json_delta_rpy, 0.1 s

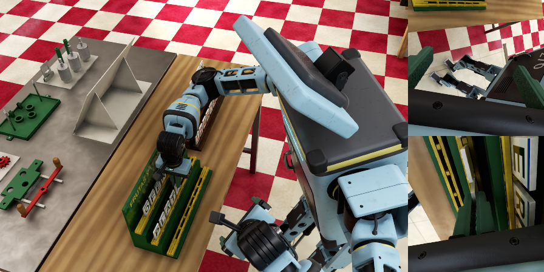R 462 -149 119, 0 1 -100, 89 -46 0, 4. L 320 211 413, 3 -70 -71, -74 -49 46, 110. Base. Camera 448 701 1253, -7 -68 -73, -99 16 -4

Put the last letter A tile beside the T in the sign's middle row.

{"right": {"position": {"x": -0.1, "y": 0.0, "z": -2.6}, "grip": 0.00}}
